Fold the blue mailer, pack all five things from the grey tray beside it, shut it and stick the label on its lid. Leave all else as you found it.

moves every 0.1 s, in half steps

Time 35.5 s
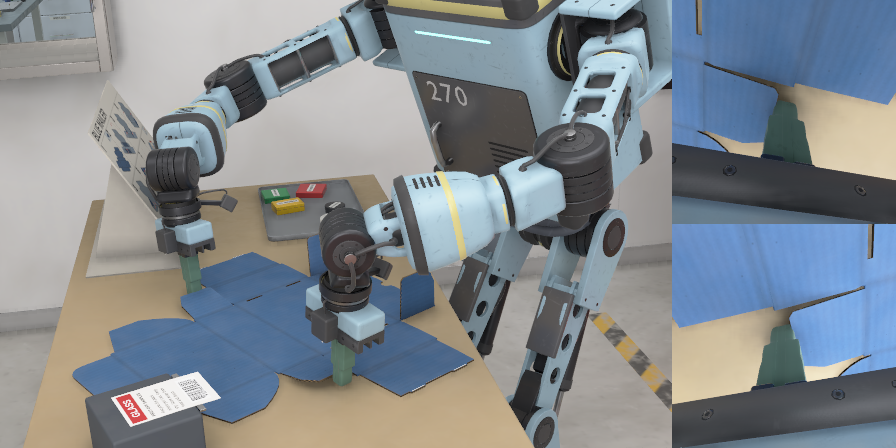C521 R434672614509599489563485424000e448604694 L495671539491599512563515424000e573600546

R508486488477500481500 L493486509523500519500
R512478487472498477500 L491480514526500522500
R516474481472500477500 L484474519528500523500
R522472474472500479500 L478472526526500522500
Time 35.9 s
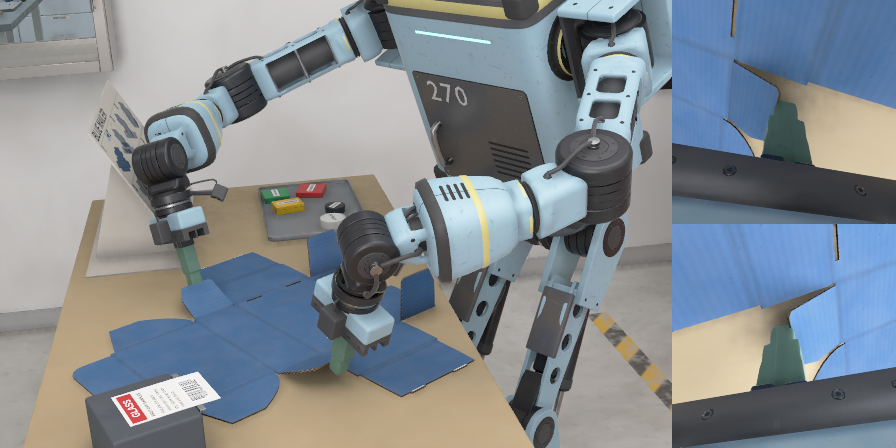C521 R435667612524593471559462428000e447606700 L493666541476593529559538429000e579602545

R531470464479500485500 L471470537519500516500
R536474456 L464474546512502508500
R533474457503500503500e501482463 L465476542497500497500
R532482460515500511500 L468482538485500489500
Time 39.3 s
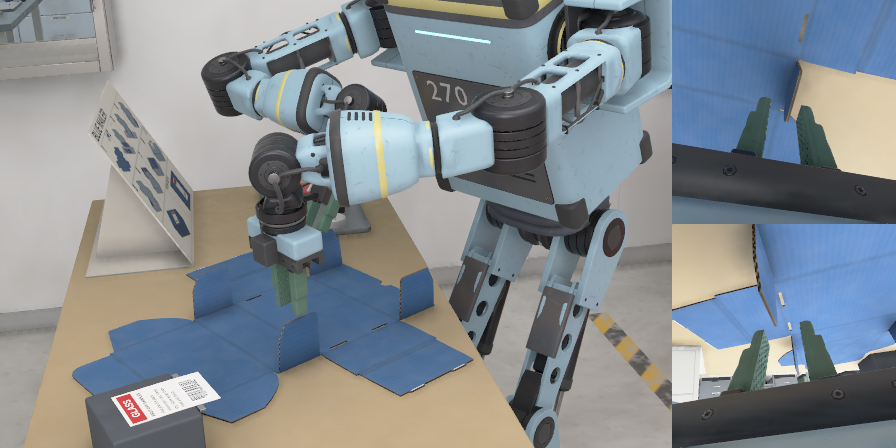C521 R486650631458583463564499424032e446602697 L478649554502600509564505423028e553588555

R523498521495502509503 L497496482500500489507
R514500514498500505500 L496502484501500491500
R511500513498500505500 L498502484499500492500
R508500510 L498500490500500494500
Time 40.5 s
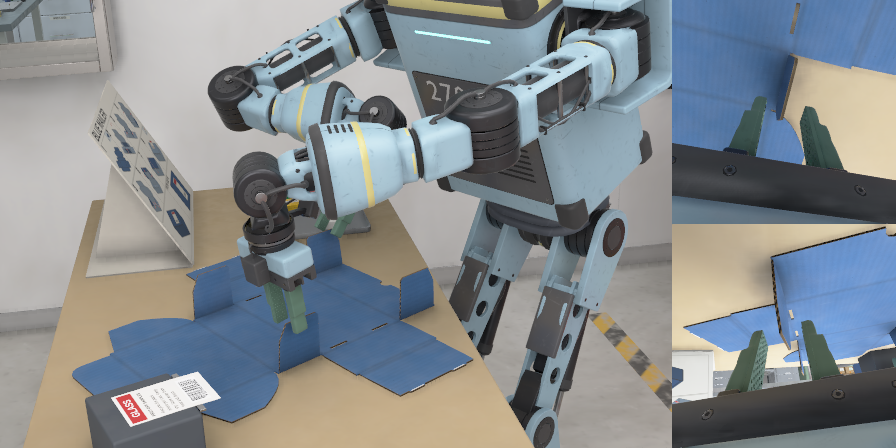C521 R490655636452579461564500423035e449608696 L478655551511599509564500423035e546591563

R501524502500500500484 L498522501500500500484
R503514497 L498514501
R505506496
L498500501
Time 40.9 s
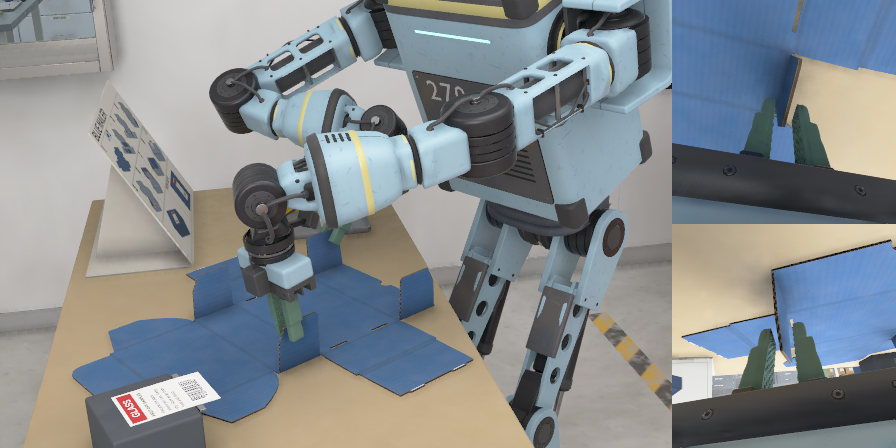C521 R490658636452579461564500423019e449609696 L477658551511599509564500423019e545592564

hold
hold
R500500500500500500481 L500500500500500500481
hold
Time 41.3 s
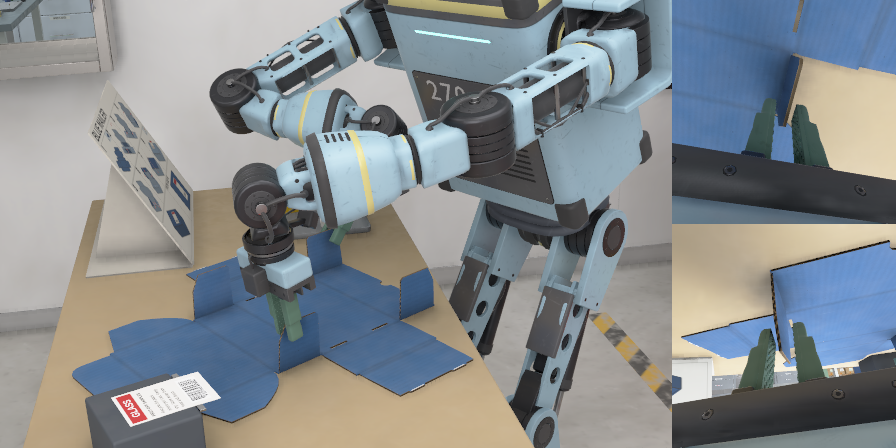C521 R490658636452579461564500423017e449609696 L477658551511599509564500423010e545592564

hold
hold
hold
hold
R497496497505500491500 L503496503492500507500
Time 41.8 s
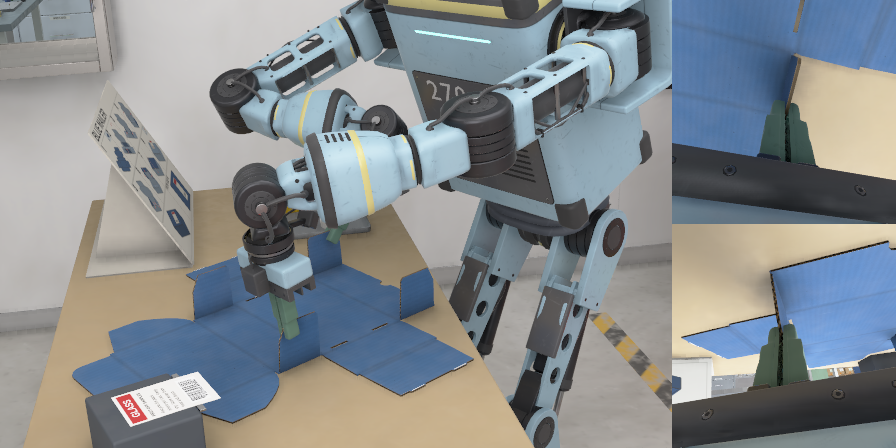C521 R490658636452579461564500423002e449609696 L477658551511599509564500423002e545592564

R491492495513500484500 L509492505487500516500
R487490490519500477500 L513490506481500523500
R485490489522500474500 L514490509478500526500e568490443
R483492489523502472500 L517492511477500528500e567488450
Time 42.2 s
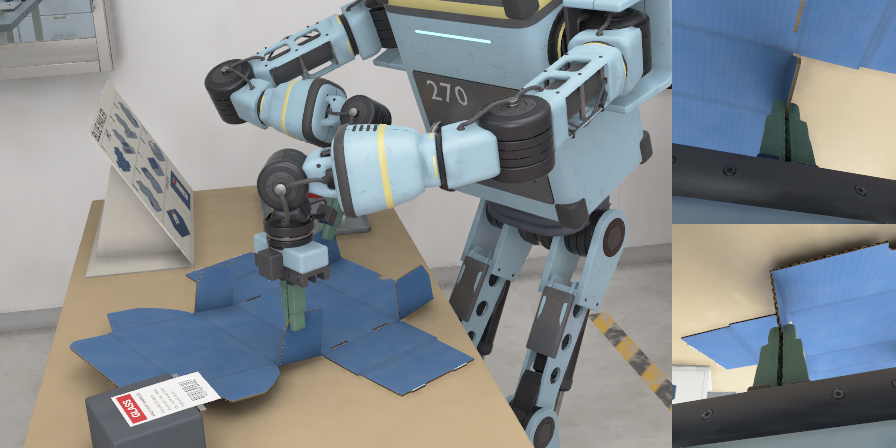C521 R488656634463588469564500423002e447604699 L479656552498600498564499423002e558591553

R482494488523502472500 L518494512477502528500
R482496486525502471500 L518496512477502528500
R482498486525502471500 L518498514477502528500
R481500484523502472500e496486491 L518502514479502528500
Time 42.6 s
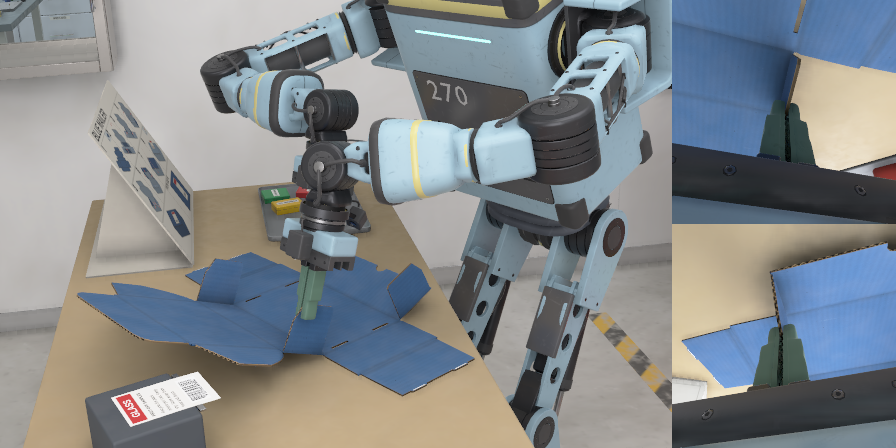C521 R485654631484598487564500424002e445600699 L482653555477595480564500423002e570590546

R479502485522502474500 L519504516480502525500
R478506483524502473500 L522508517487500516500
R476508482523502476500 L525510520496500506500
R475512480512502487500 L527516524e511502496
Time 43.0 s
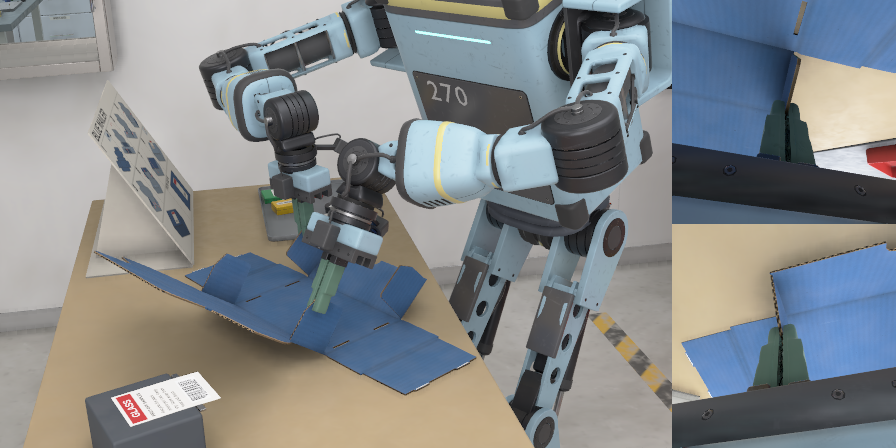C521 R481653628509599507565500424002e445598696 L486652558460585466565500424002e576592543

R472518477 L529520530
R466522473495504509500 L531524531
R463526471490504513500 L533528530
R465532471489502515500 L532532528
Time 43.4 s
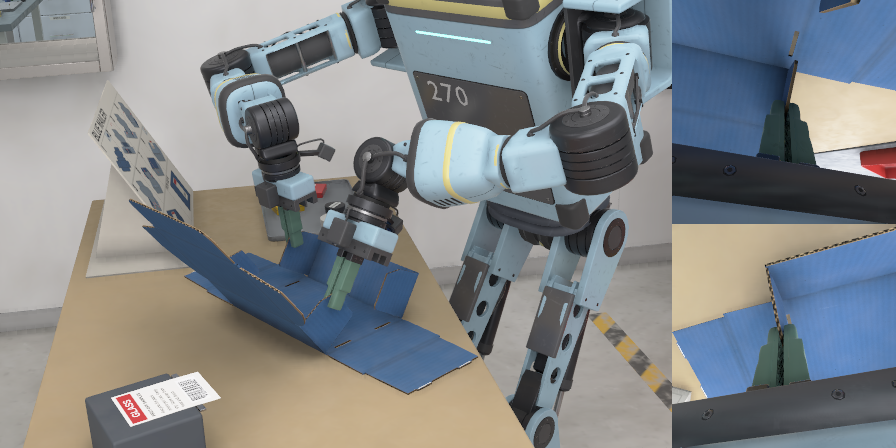C521 R476655624510599507565499424003e446598693 L492653563459585466565500424002e579592542

R466534474488502518500 L531538531
R472534479488502518500 L527540526506502493500
R475536480489502517500 L521540522
R479534485491502514500 L517536515
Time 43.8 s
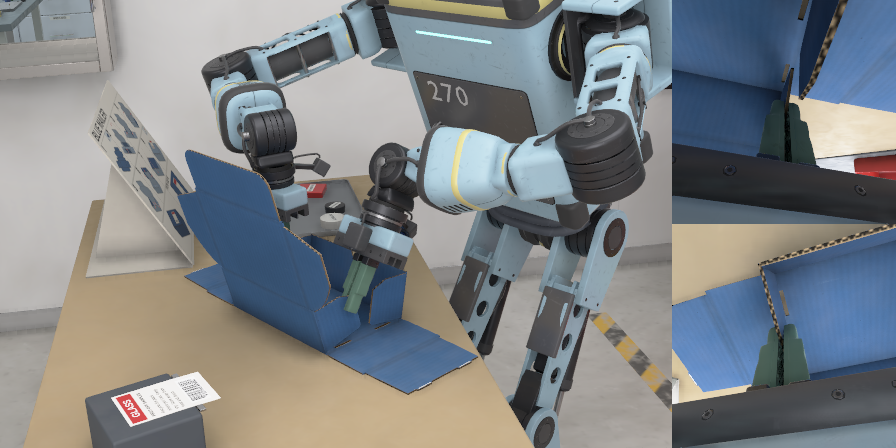C521 R471658620502600501564499423003e446600693 L497657567460585465565500424002e581595542

R485530489492502512500 L511534513
R493522494
R497518497498500505500
hold
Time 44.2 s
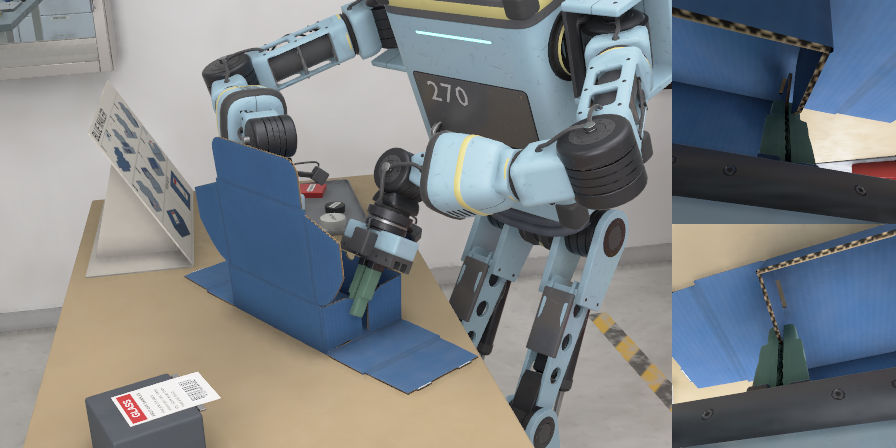C521 R469661618498600497564499423002e447600693 L499660569460585466565500424002e581597542

hold
R498526501495498509508e501504504
R500536500492496512500e500508506
R503540501491496514508
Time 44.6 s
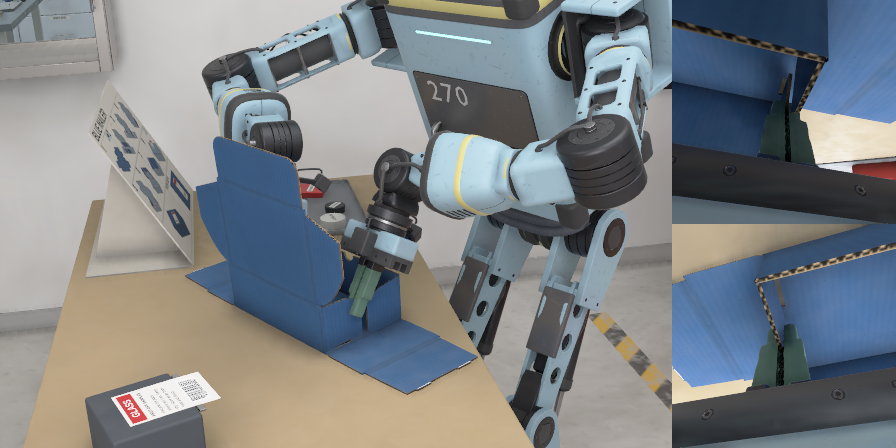C521 R468664617493600493565499424003e446600694 L499660569460585466565500424002e581597542

R503534503487496516500
R500526500483498522500
R498526501482500524500
R498524501480500525500
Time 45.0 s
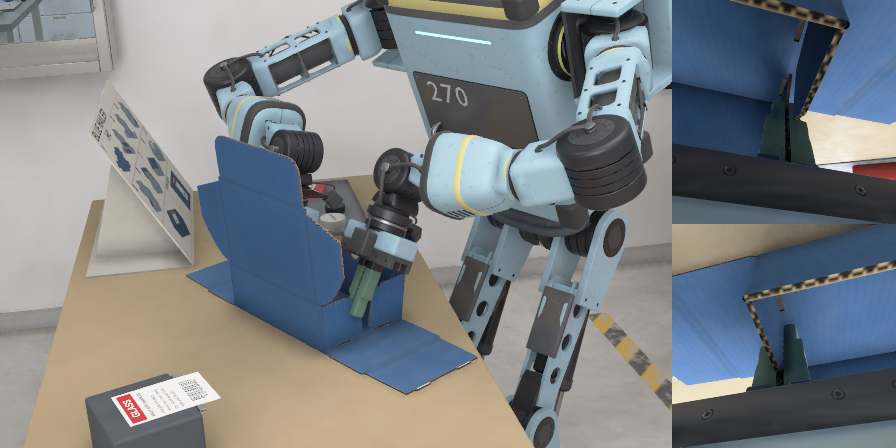C521 R468667617480596482566500425003e447603696 L499660569460585466565500424002e581597542

R498520501480500525500
R501516502487498516500
R501514502
hold
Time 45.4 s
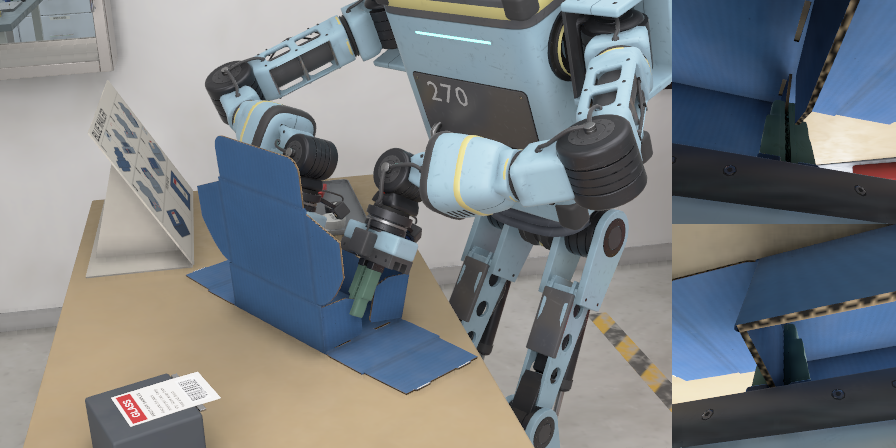C521 R468669617470592473566500425003e447606698 L499660569460585467565500424002e581597542

hold
R497502499500500500500
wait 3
R500502500500500500525
hold
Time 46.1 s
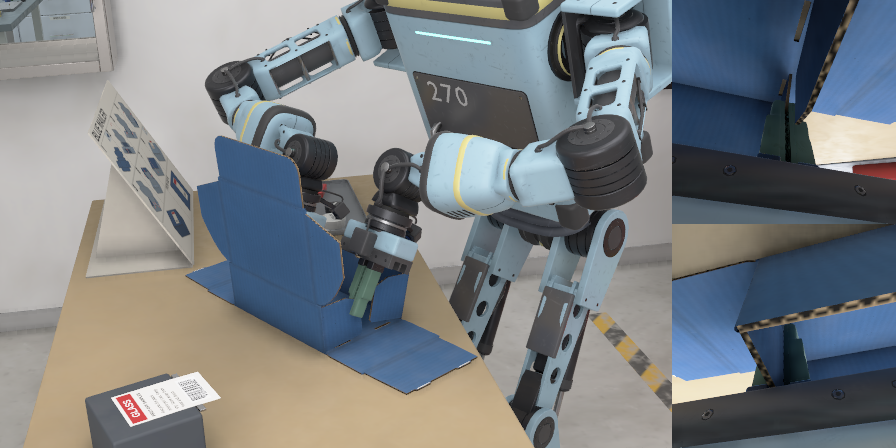C521 R468669617470591473566500425007e447606698 L499660569460585467565500424002e581597542

hold
hold
R497502497
R490508491496500506500
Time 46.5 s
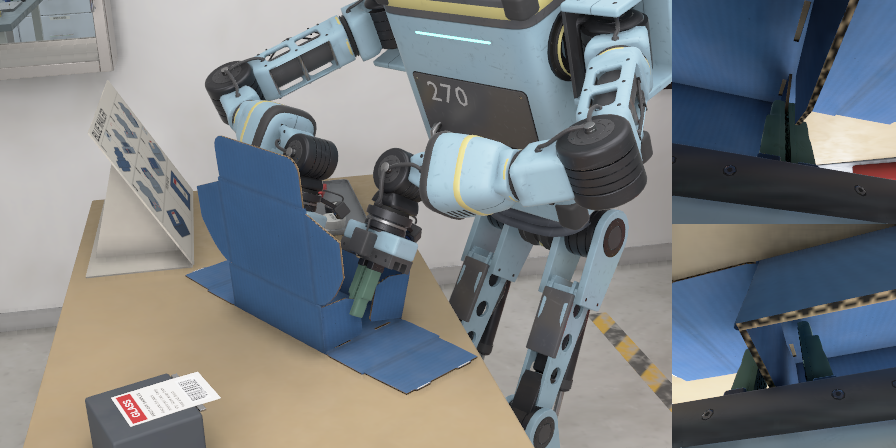C521 R468669617470592473566500425028e447606698 L499660569460585467565500424002e581597542

R481514484492500512500
R477518481492500512500
R477518481493500509500
R482518486492500507500
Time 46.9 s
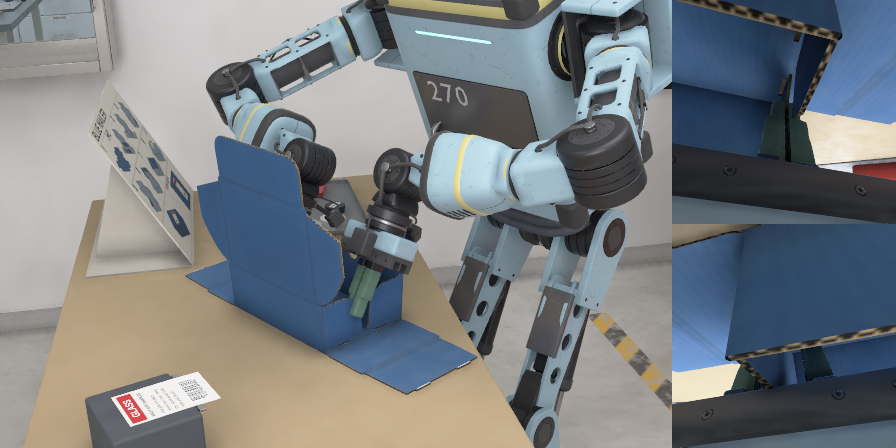C521 R464669613464588469566500425028e447606698 L499660569460585467565500424002e581597542

R487514490494500507500
R493514494
R497512497497500503472
R497512499
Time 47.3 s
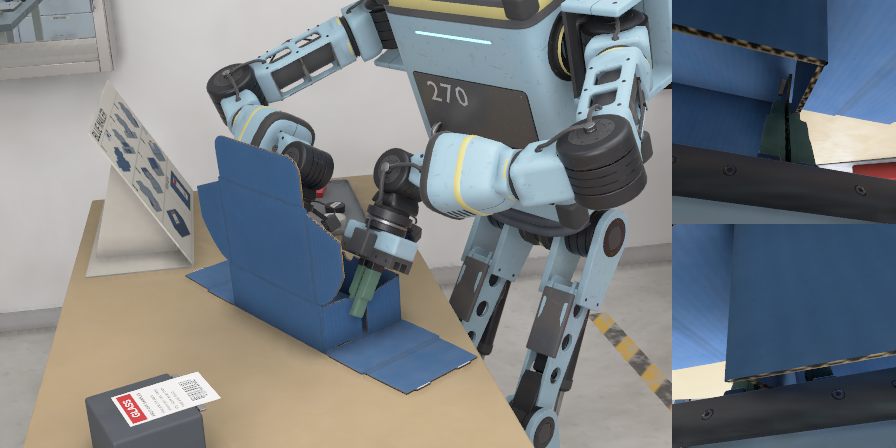C521 R462669611463587467566500425028e448607698 L499660569460585466565500424002e581597542

hold
hold
hold
hold
L497502499500500500500
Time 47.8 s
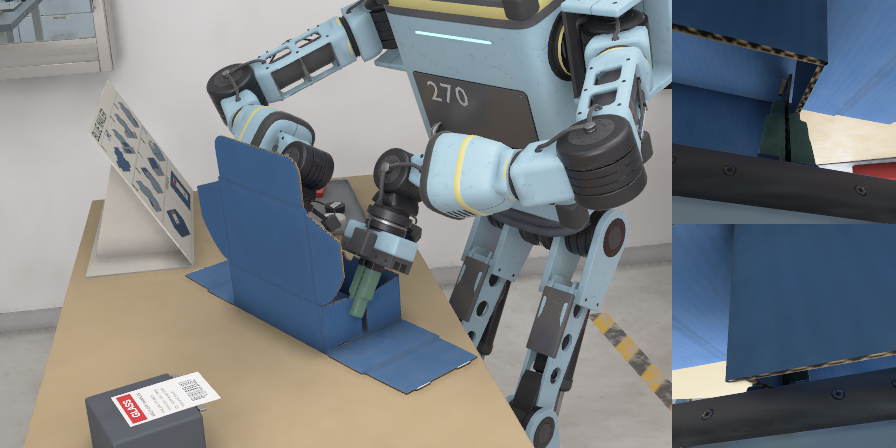C521 R462669611462586467566500425003e448607698 L499660569460585466565500424002e581597542

hold
hold
hold
L497502499500500500522
hold
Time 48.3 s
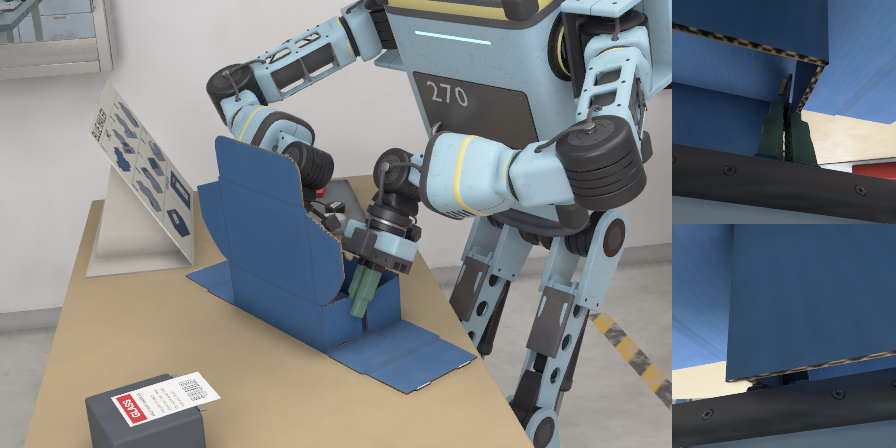C521 R462669611462586467566500425002e448607698 L499660569460585466565500424011e581597543

hold
hold
L500498500501502497500
L503484503506502493500
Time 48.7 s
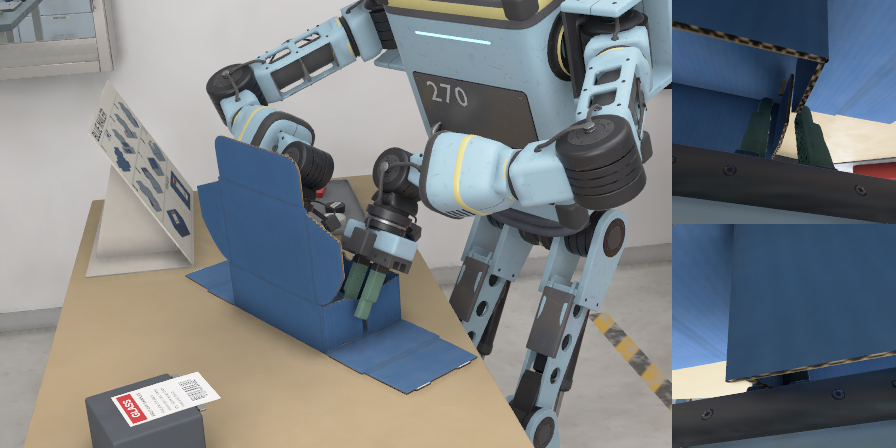C521 R462669611462586467566500425002e448607698 L499659569461586467564500423024e581597542

L507466506509500490500
L511438506510498487500
L519422499510498487490e506450489
L535438469507498491500e540454480
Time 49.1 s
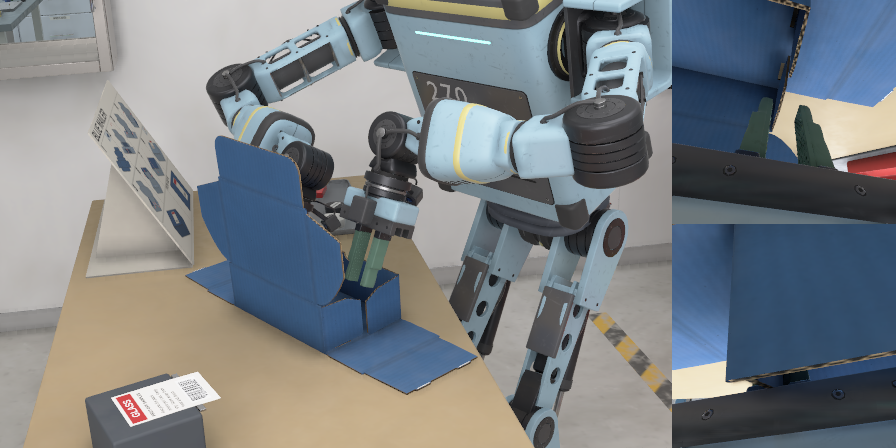C521 R462669611462586466566500425002e448607698 L502646569468591473565500424017e582590541

L553470437506498493485e575472477
R499512498496498501500 L560502418506498498500e598490481
R499512498496498500500 L559522415505500502500e604500487
R497512499493500498500 L560538417506500504500e603502494
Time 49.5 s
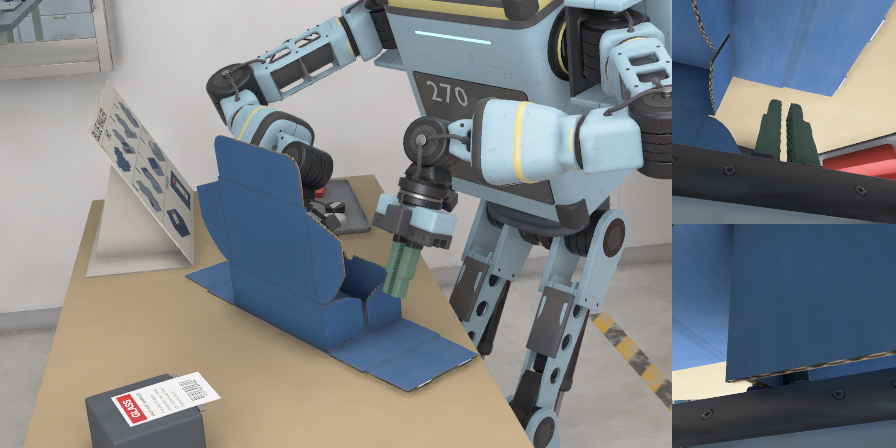C521 R462669611463586466566498425002e448607698 L515647552469592477565503424007e601586537

R497512499493500498500 L559546419507500506493
R497512499493500498500 L557546420507500508500
R499512498493500498500 L551550428507500506500
R499512498492500497500 L536556449504498505500
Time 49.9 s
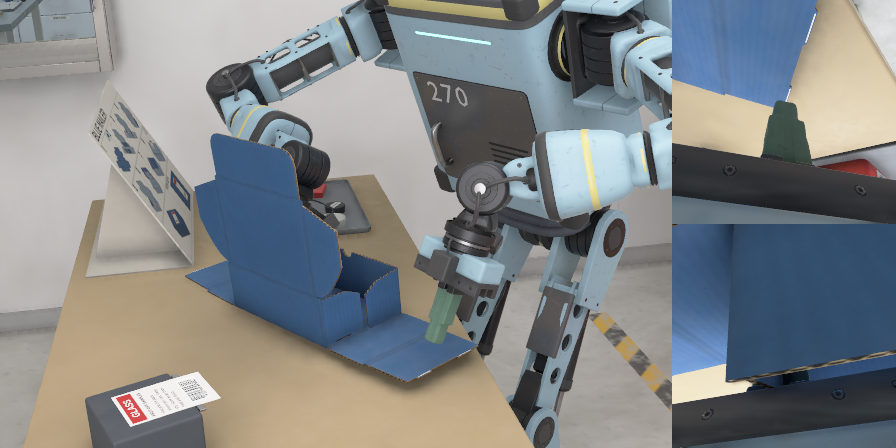C521 R462669611465586463566494425002e447607700 L527657536465591481565509425000e619587538

R499512498492500497500 L519562471
L505558490502500499500
L496546501
L489526511503500503500
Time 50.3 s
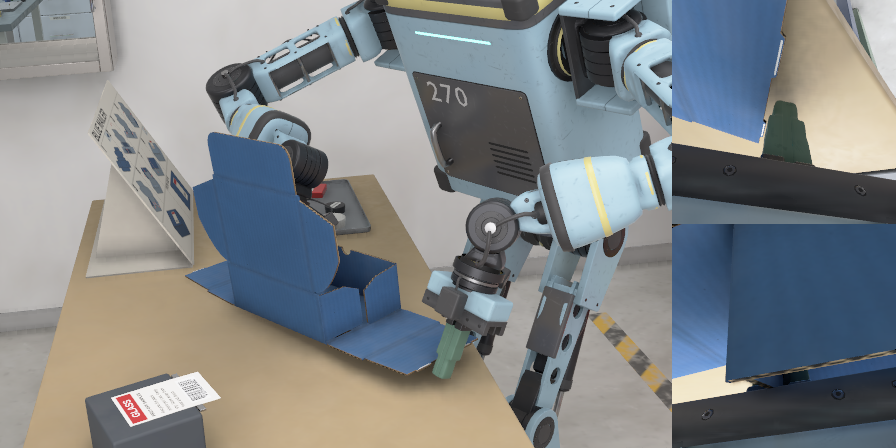C521 R462669611467586462566492425002e447607702 L528667535464592482565510425000e620592539

L483504517507500506500
R499512498499500503500 L485488517510500509500
R499514498500500504500 L491478510513500510500e513486499
R499514498502498506500 L489468511513500512500e515482500
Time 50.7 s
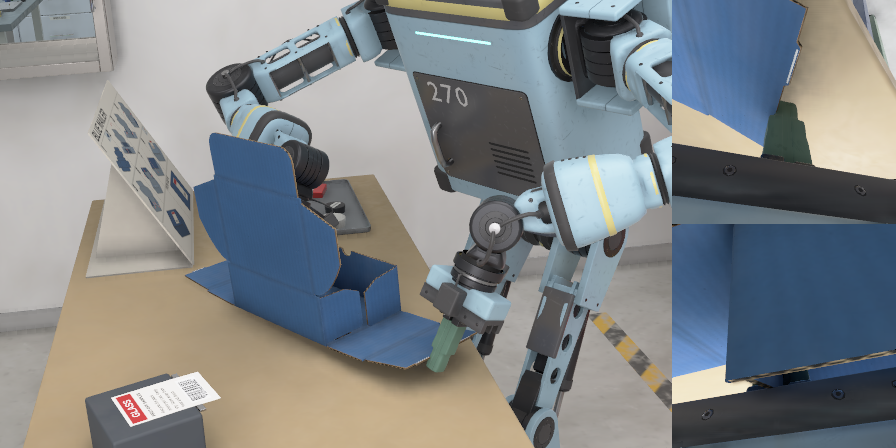C521 R462669611466586463566494425002e447607701 L526666537459590488564519426000e621591539

R499514498503500507500 L485458517513500512514
R499514498503500507500 L477446524509500507509
R499514498502500506500 L470436533503500501521
R499514498501498504500 L459432544497500497500
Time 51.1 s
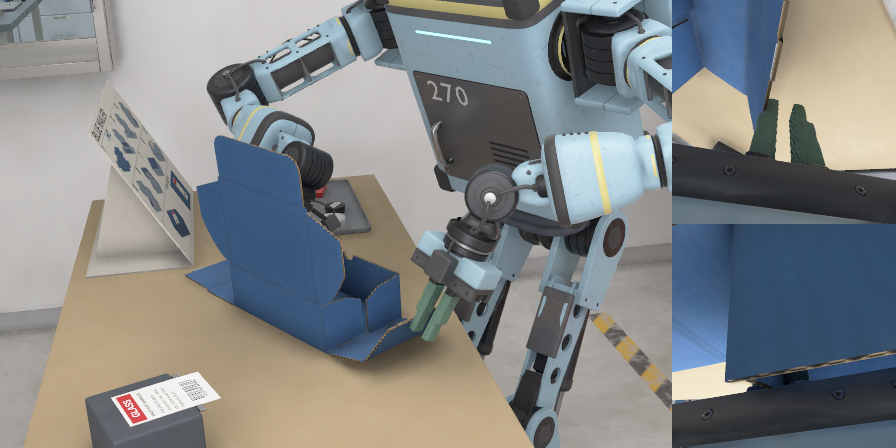C521 R462669611463586466566499425003e448607698 L523655542455589493563526427013e622588539

L450436554493500494522
L447450557493500494500e429486489
R498514501499500503500 L449462556497500497517
L452478553503500503500
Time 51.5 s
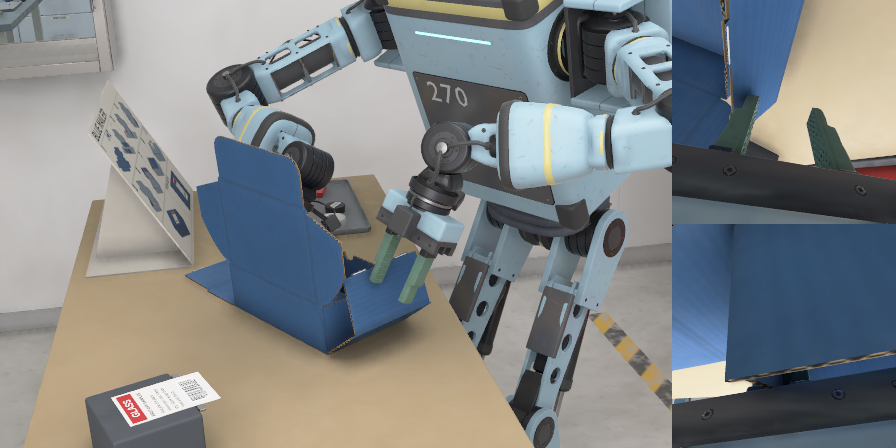C521 R462669611462586466566500425002e448607698 L511643555457590490564522427051e609586537

L455496550510500509522
L458516546513500512500
L461528543513500512511
L463536542513502510500
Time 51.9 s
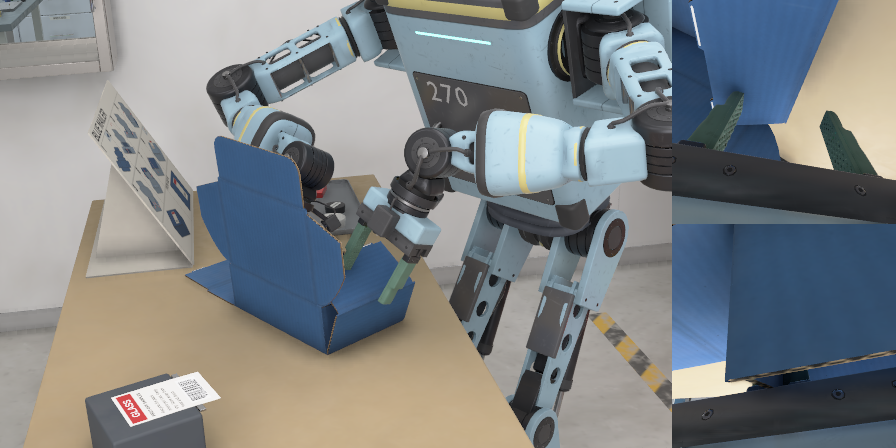C521 R462669611462586466566500425002e448607698 L502646565450586498562534429076e602590537

L463536542509502505491e464524508
L466530539503500503500e460518507
L470524533500500500497
L479522523493500494500
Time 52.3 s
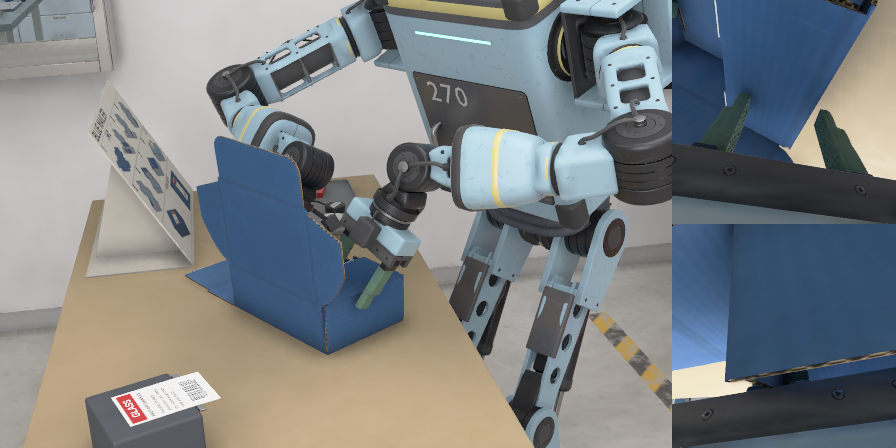C521 R462669611462586466566500425002e448607698 L496652572448585500561538430064e594595539

L486520514487502488494
L493522505480502482500
R499514498 L496530501476502477488
L501538497477500479500
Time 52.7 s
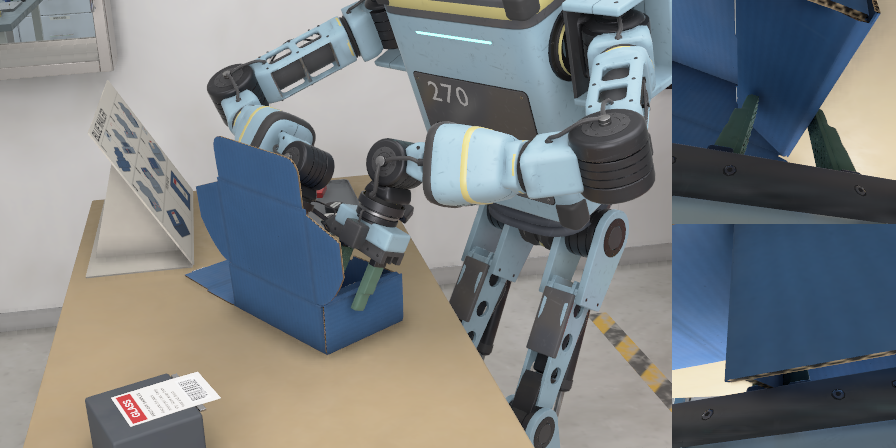C521 R462669611462586466566500425002e448607698 L496656572461591485565516426049e584595541

L502540499481502484484
L506538493483502485500
L504534494489502487500
L505532491e493504505
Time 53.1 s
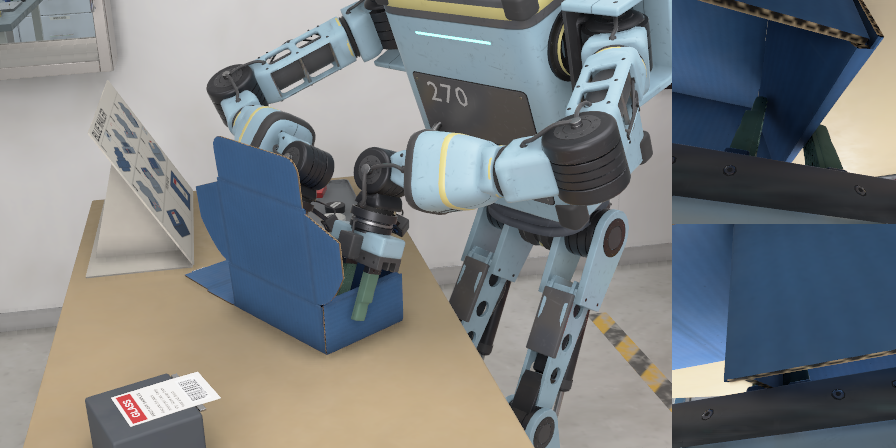C521 R462669611462586466566500425002e448607698 L497662571470592474565500424034e576596544

L508530488499500498500
L509524486
L510522487
L505514491500500500503
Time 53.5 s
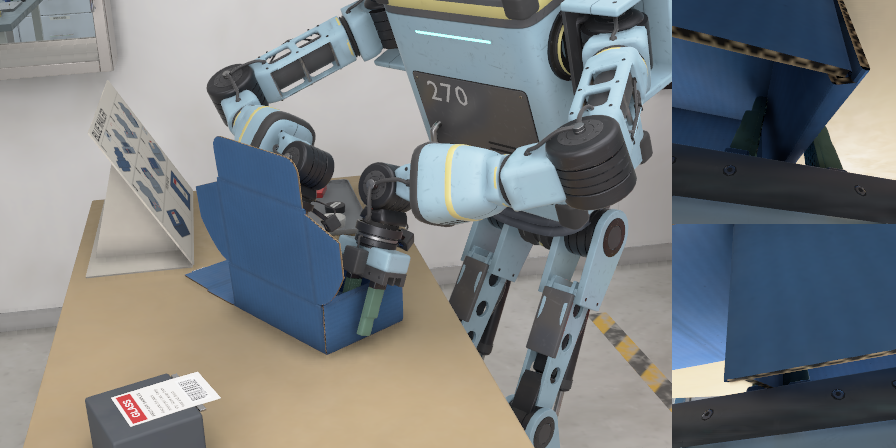C521 R462669611462586466566500425002e448607698 L499667569470592474566500425034e578597544

L500504496500500500486
hold
L499496498500500500473
L499492498
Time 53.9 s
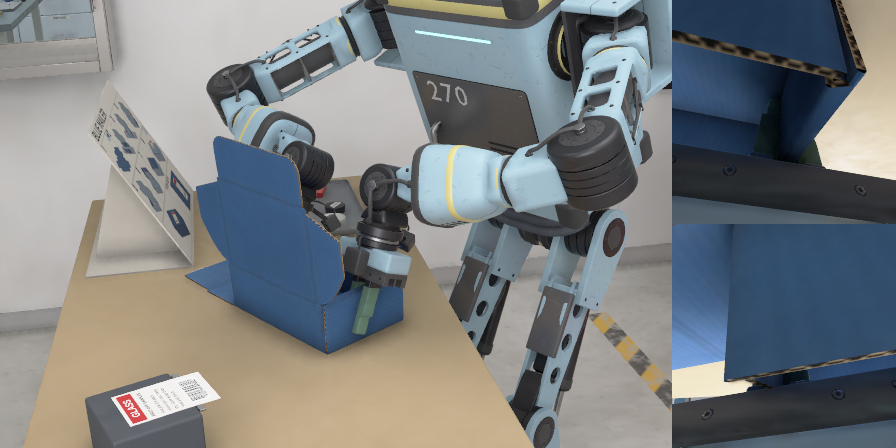C521 R462669611462586466566499425002e448607698 L499667569470592474566500424009e579597544

L499490496
L497490499
L497492499
hold
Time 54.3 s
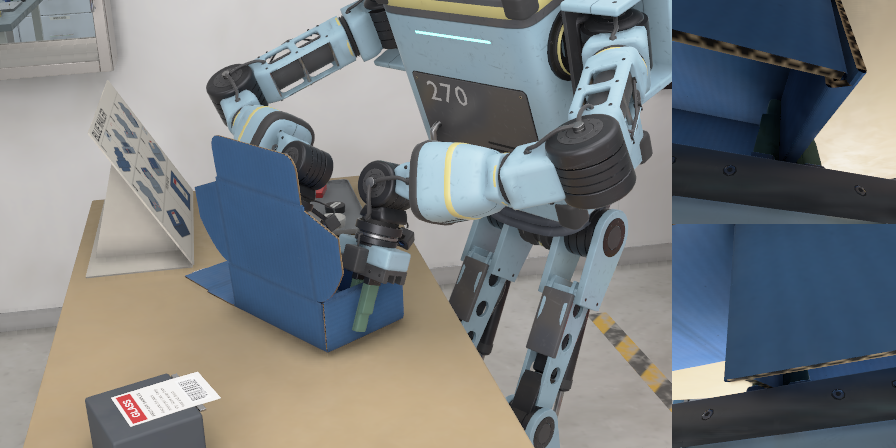C521 R462669611463586465566498425002e448607698 L499666569471592473566498425008e578597544

hold
L498498501503500503508
L498506501
L500516500503500501508
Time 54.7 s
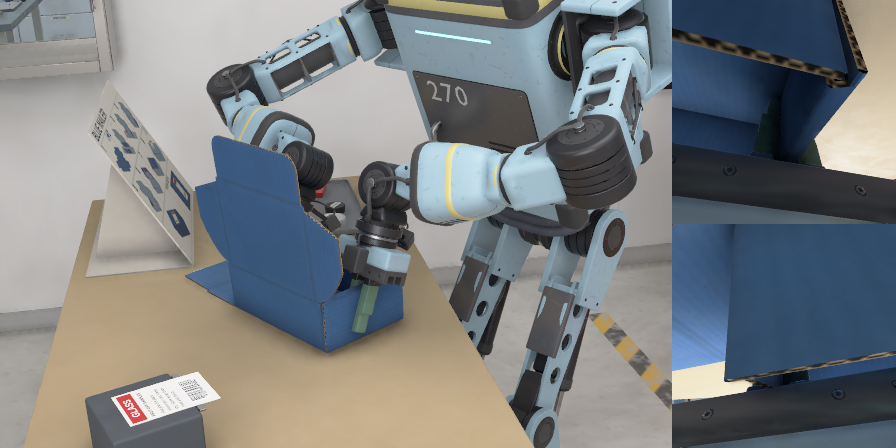C521 R462669611463586465566498425002e448607698 L499666569471592473566499425009e578597544

L500522500
L502522499
L502526499500500500508
L504528499
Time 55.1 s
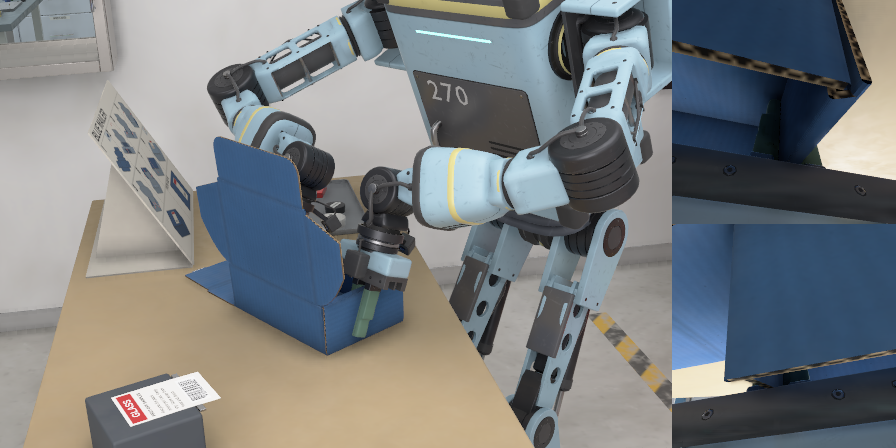C521 R462669611462586466566500425002e448607697 L499668568470592474566500424009e579598544

L504530499
L504532499
L503532497
hold
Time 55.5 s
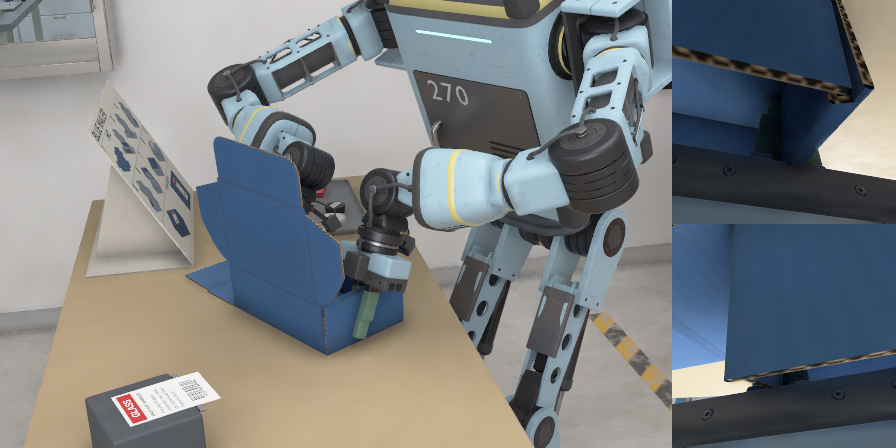C521 R462669611462586466566500425002e448607697 L499668568470592475566500424009e579599544

hold
L501520497500500500490
L500508500
L500500500e497494499
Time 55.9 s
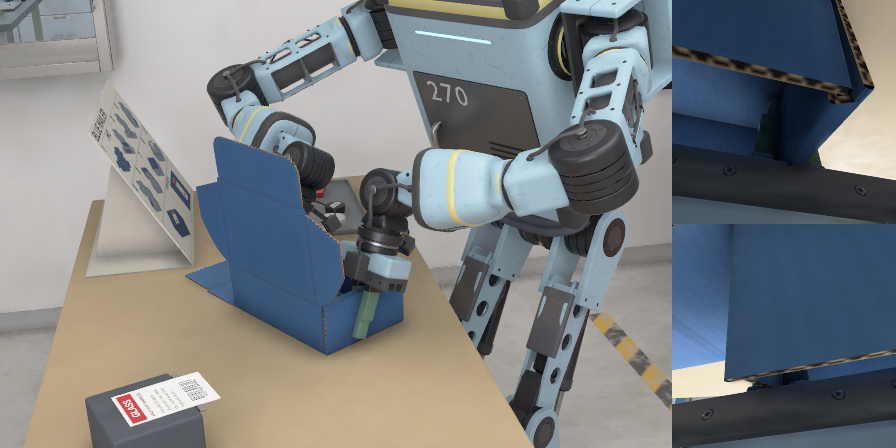C521 R462669611462586466566500425002e448607698 L499668569470592475566500425009e579599544

L498494501
L498492501
hold
hold
hold
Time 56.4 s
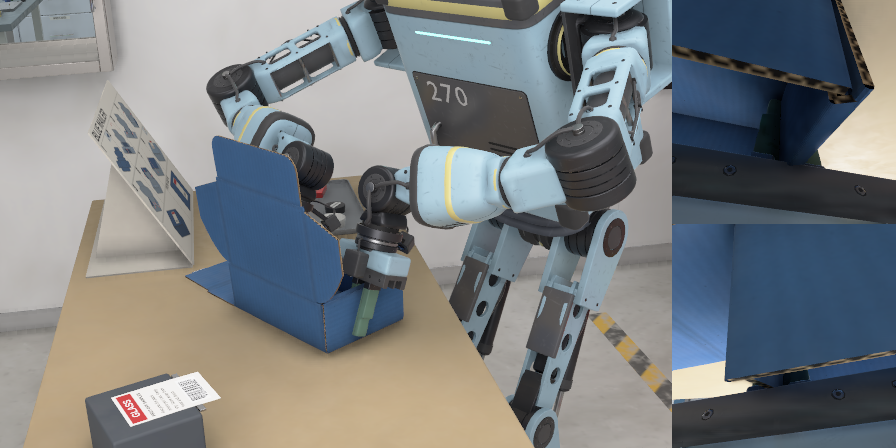C521 R462669611463586465566499425002e448607698 L499668569471592474566499425008e578598544

L500500500501500502508
L500504500
L499510498501500502508
L501516497
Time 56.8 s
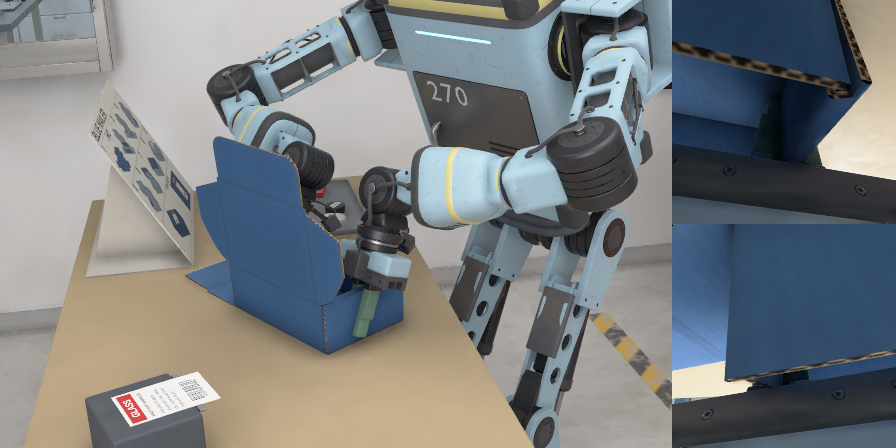C521 R462669611462586466566499425002e448607698 L499668569471592475566500424009e579598544

L501518497
L502524495
L502530495
L502534495
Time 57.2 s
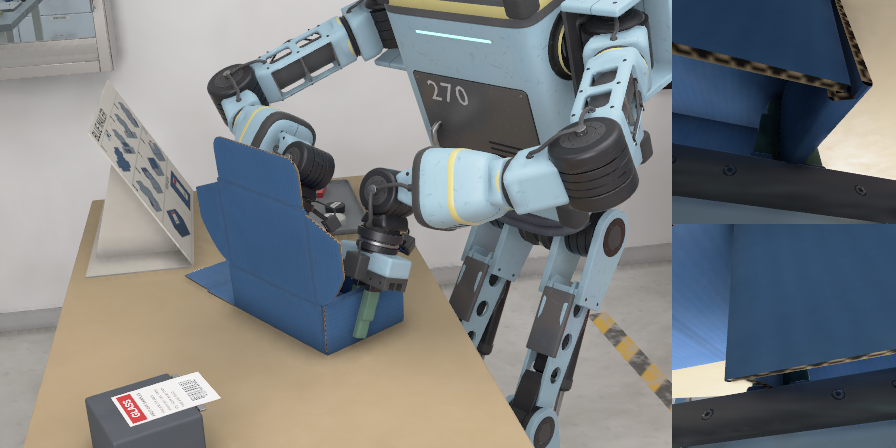C521 R462669611462586466566500425002e448607697 L499668569471592475566500424009e579598544

L502534495
hold
hold
L500520496498500501490
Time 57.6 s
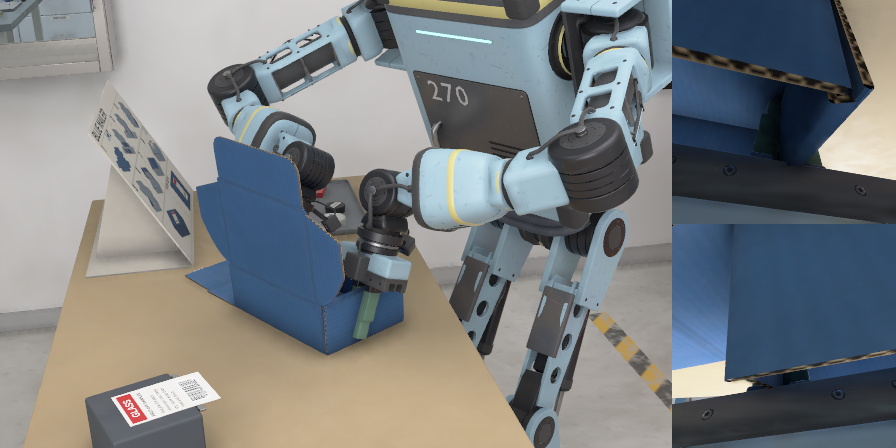C521 R462669611462586466566500425002e448607697 L499669569471592475566500425009e579598544

L499508498
L499498498
L497492499
L497490499
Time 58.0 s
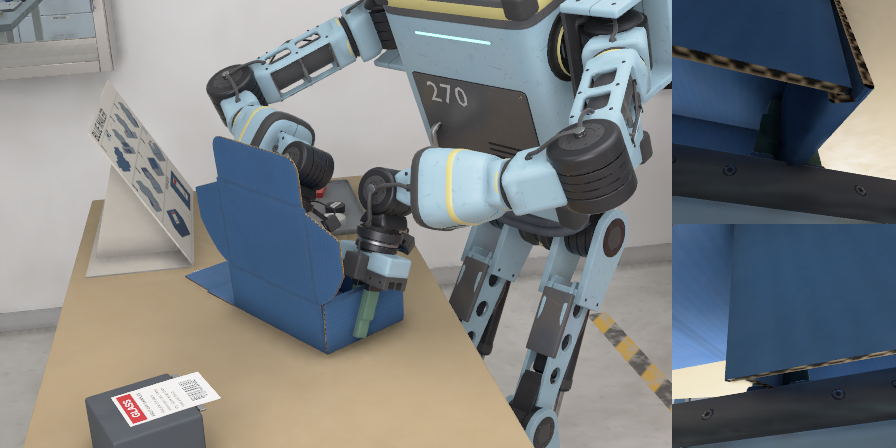C521 R462669611462586466566499425002e448607698 L499668569472593475566500425008e579598544

hold
hold
hold
L499500498500500504509
L501504497
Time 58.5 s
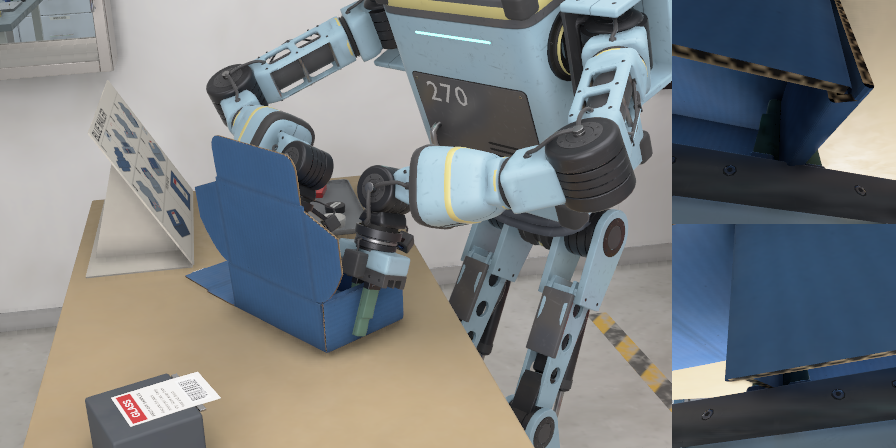C521 R462669611463586465566498425002e448607698 L499668569472592474566499425009e578598544

L500510496
L503516497
L502518495e500502500
L504524494
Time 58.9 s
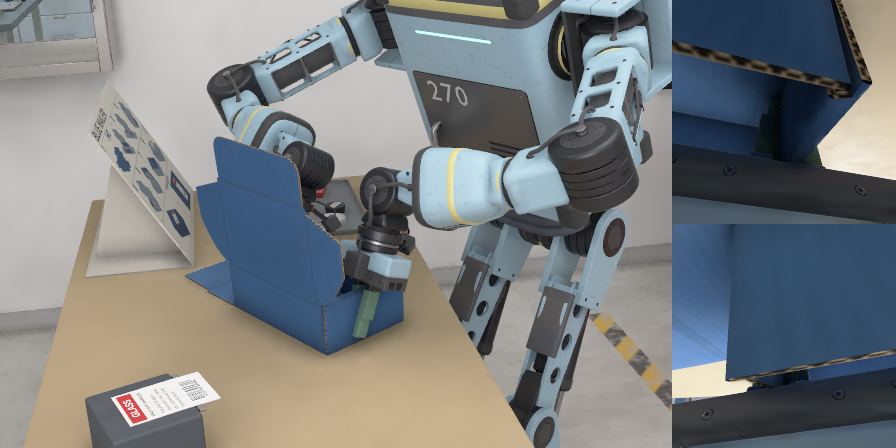C521 R462669611462586466566500425002e448607697 L499668568470592475565500424009e579598544

L504532494
L506538493
L506538493
hold
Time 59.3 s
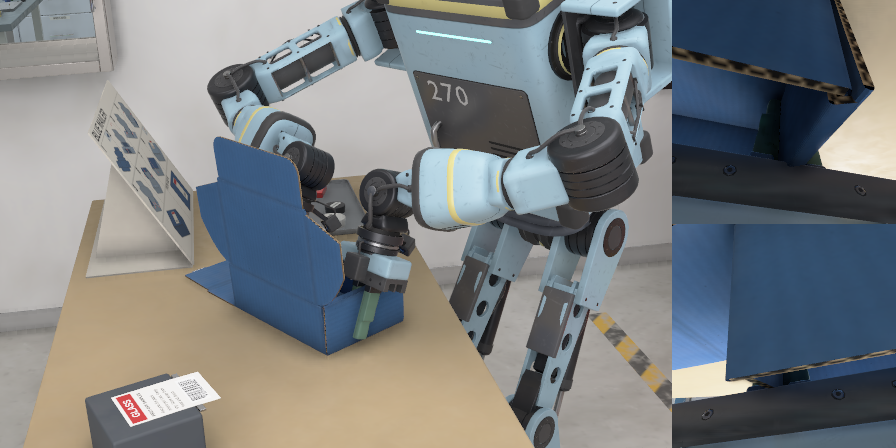C521 R462669611462586466566500425002e448607697 L499669569471592475565500424009e579598544

L506536493498500501500
hold
R499514503501498502508
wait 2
R499514503500500500508
